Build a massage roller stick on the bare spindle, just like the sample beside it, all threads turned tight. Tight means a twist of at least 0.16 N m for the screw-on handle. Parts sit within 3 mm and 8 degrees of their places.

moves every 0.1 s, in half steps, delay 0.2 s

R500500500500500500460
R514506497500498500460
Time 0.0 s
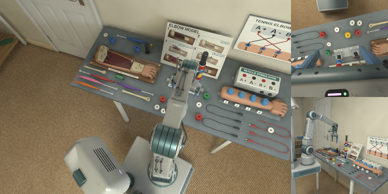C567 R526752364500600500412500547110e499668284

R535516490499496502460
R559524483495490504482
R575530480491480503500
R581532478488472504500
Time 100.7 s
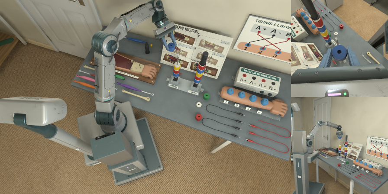C567 R514744427539571441416500446040e435687396

hold
hold
R498498499
R500498496
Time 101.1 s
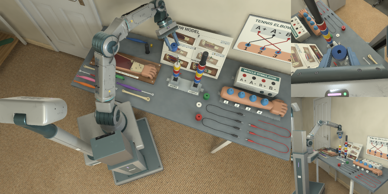C567 R517742426540571442417500444040e436686394

R510498485
R520498470
R523498465
R521500468
R515502477
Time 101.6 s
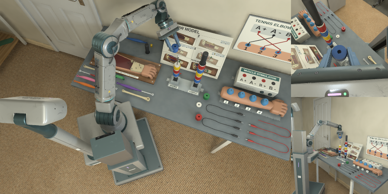C567 R519742422540571441417500444040e436685393

R512504482
R507504490
R503506495
R500508500
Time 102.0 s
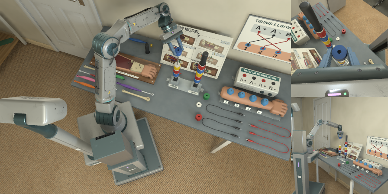C567 R522742417539571442417500444040e437684390

R500510500
R500512500
R500512500
hold
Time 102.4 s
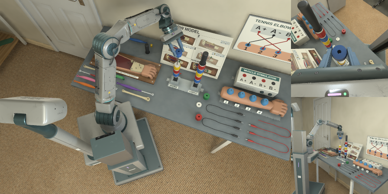C567 R523744416540571442417500444040e438684391

hold
hold
R501504498505500503500
R502508497508500505500
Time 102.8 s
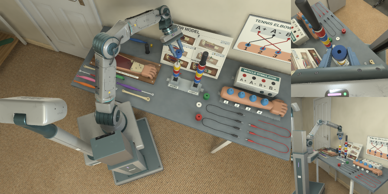C567 R523746416540571442417500444040e438684391

R502514497
R500522500
R499530502497500498500
R499536502495500497500
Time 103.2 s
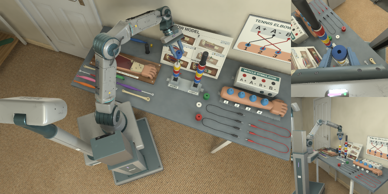C567 R523747416538574444417500444040e438684390

R499548502495500497500
R499560502497500498500
R499562502
R499554502
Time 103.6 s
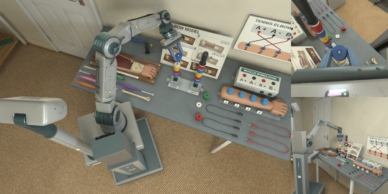C567 R523755416539572442417500444040e438686393

R499540502
R500530500
R500518500
R500510500
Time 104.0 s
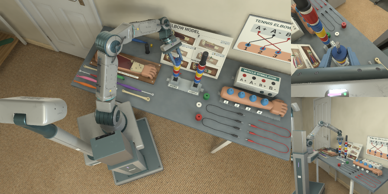C567 R523766416539571442417500444040e439689397

hold
hold
R500504500500500500512
hold
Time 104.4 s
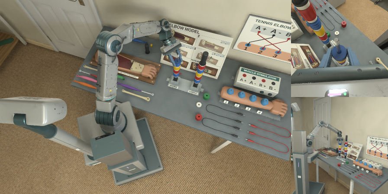C567 R523769416540571442417500444040e439690398

hold
hold
R491498511
R478500531
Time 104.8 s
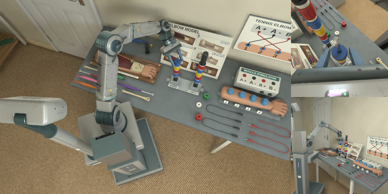C567 R523769416540571442417500444052e439690398

R462504552500496500500
R447508563500488500500
R434516569500480500500
R424522573500474500500
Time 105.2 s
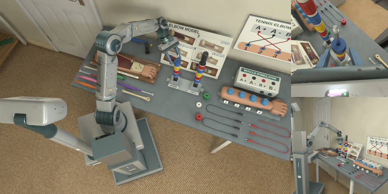C567 R519770422540571442418500443052e437691400

R421526570500470500500
R419528569500466500500
R418528568500464500500
R417530570500464500500
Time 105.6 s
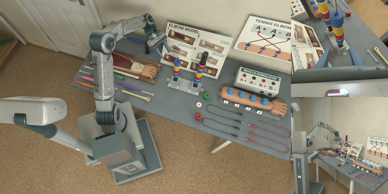C567 R504774437550571450429500430052e429692402

R417530570500464500500
R417530570500464500500e451512509
R415530569500464500500e450514511
R414532570500464500500
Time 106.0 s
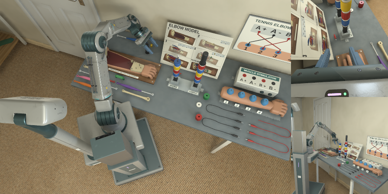C567 R486780452561571464450500414052e419693403

R416532572502464501500
R417532570502462501500
R415530569500462500500
R414530570500462500500
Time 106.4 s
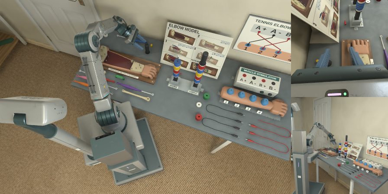C567 R468787466568571482474500404052e410696406

R414530573500464500500
R414530570500464500500
R414530570500462500500
R414532570502462501500
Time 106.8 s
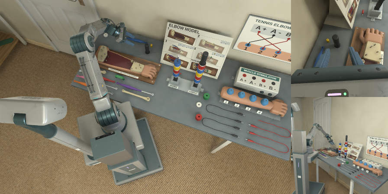C567 R450793481571571500501500400052e402701408

R413532572502462501500
R413532572500462500500
R413532572500462500500
R413530572502462501500
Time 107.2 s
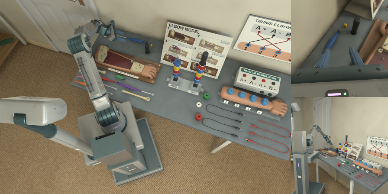C567 R432800496568571520528500404052e395708411

R411532571502464501500
R413532572500466500500
R417532570500468500500
R424530563500472500500
